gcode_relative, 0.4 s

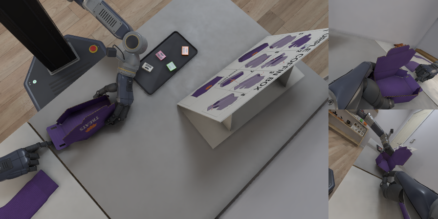R 457 -183 -11, 3 34 -94, 8 94 34, 0, tips 33 78 95, 29 110 121, 5 40 64, -10 37 59, -22 38 54. L 450 82 37, -6 -86 -50, -100 7 0, 80, tips 15 1 124, 21 -93 125, 4 -94 125, -12 -90 122, -27 -92 108. Base. Camera 758 126 916, -22 14 -97, 54 84 0

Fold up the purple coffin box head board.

T1 G91 G1 X-5.0 Y17.9 Z10.3 A0.0 B0.1 C-0.9 S0.0
T2 G91 G1 X0.0 Y0.0 Z0.0 A0.0 B0.0 C0.0 S76.3
